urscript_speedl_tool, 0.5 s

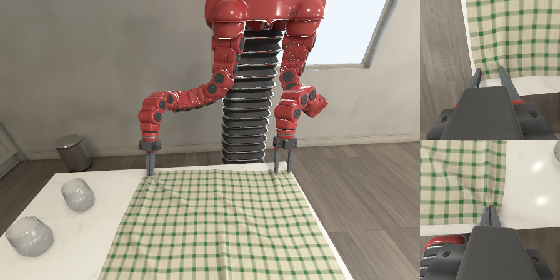R -262 566 590, -5 87 -48, -100 -1 8, 2. L 286 552 585, 1 95 -30, -100 1 -2, 40. Camera 582, -1 57 82, 100 2 0

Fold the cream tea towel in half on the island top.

speedl(in_tool([0.000, 0.000, 0.000, 0.00, 0.00, 0.00]), a=5) # right
rq_move(243) # right
speedl(in_tool([-0.007, 0.000, 0.016, 0.01, 0.00, -0.01]), a=5) # left
rq_move(128) # left
